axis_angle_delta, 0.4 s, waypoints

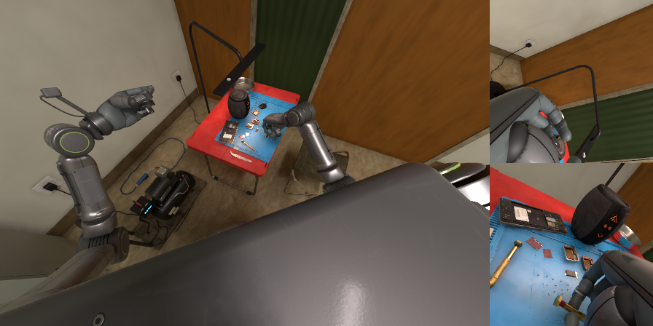R 593 -325 16, 0 0 -100, 96 28 0, 0, tips 20 44 128, 22 64 129, 8 54 74, -12 51 66, -26 49 61. L 631 82 349, 10 -99 12, -93 -5 37, 12, tips 21 -35 128, 21 -77 129, 8 -52 88, -12 -48 79, -26 -46 71. Camera 118 -23 654, 49 -17 -85, -33 -94 0

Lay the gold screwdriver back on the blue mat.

right position: 0.0 0.0 -1.2; gripper: 0.0; thumb: 0.1 0.7 -0.3; index: 0.1 -0.6 -0.3; middle: 0.0 0.0 0.0; ring: 0.0 0.0 0.0; little: 0.1 0.0 0.0
left position: 0.0 0.1 0.0; thumb: 0.0 0.1 0.0; index: 0.0 0.0 0.0; middle: 0.0 0.0 0.0; ring: 0.0 0.0 0.0; little: 0.0 0.0 0.0
